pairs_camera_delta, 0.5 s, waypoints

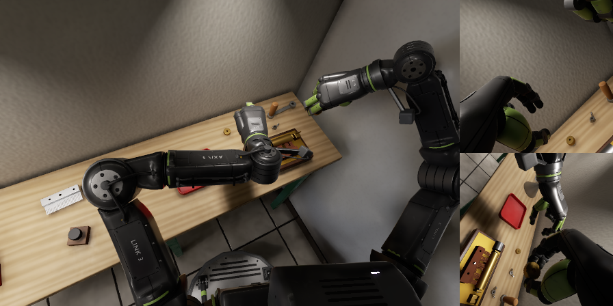R 235 -119 653, -12 13 98, -97 17 -14, 21, tips 15 29 124, 24 65 125, 6 64 125, -10 43 56, -22 42 51. L 59 -83 700, -11 -1 99, 5 100 2, 33, tips 15 -23 125, 23 -70 125, 6 -71 125, -10 -40 66, -22 -39 60. Base. Camera 799, 10 -48 -87

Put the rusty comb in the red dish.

R: position x=+64 y=-82 z=-76 rotation rx=+16.2 ry=-0.1 rz=+14.7 grip=-15 thumb thumb_x=+1 thumb_y=+13 thumb_z=-3 index index_x=-1 index_y=-7 index_z=-2 middle middle_x=+0 middle_y=-6 middle_z=-2 ring ring_x=+0 ring_y=-1 ring_z=+1 little little_x=+0 little_y=+0 little_z=+0 | L: position x=+122 y=+24 z=+45 rotation rx=-13.7 ry=-4.9 rz=-13.6 thumb thumb_x=+0 thumb_y=+0 thumb_z=+0 index index_x=+0 index_y=+0 index_z=+0 middle middle_x=+0 middle_y=+0 middle_z=+0 little little_x=+0 little_y=+0 little_z=+0 | base forward=+0 left=+0 turn_left=+0.0
